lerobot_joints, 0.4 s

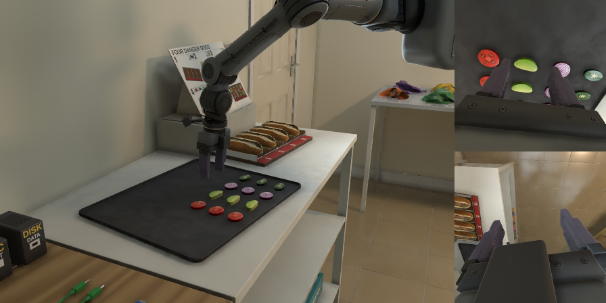R joints 160 26 -127 113 -68 55 -163, 391 -159 523, 0 0 -100, -50 -87 0, 94. L joints 76 119 -117 91 -47 5 -79, 87 725 83, 6 5 -100, 62 -78 0, 62. Torso joints 639. Base. Camera -1037 1004 529, 91 -26 -32, -28 -96 0
{"right_j1.pos": 159.8, "right_j2.pos": 26.4, "right_j3.pos": -127.0, "right_j4.pos": 112.8, "right_j5.pos": -68.3, "right_j6.pos": 55.4, "right_j7.pos": -163.5, "right_grip.pos": 100, "left_j1.pos": 76.4, "left_j2.pos": 119.1, "left_j3.pos": -116.6, "left_j4.pos": 90.7, "left_j5.pos": -46.6, "left_j6.pos": 5.2, "left_j7.pos": -79.0, "left_grip.pos": 66, "t1.pos": 638.5, "forward.pos": 0.0, "left.pos": 0.0, "turn_left.pos": 0.0}

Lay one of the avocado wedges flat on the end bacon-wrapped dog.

{"right_j1.pos": 159.8, "right_j2.pos": 26.4, "right_j3.pos": -127.0, "right_j4.pos": 112.8, "right_j5.pos": -68.3, "right_j6.pos": 55.5, "right_j7.pos": -163.5, "right_grip.pos": 100, "left_j1.pos": 75.8, "left_j2.pos": 118.7, "left_j3.pos": -117.7, "left_j4.pos": 89.6, "left_j5.pos": -44.9, "left_j6.pos": 6.6, "left_j7.pos": -84.6, "left_grip.pos": 66, "t1.pos": 638.5, "forward.pos": 0.1, "left.pos": 0.1, "turn_left.pos": 0.0}
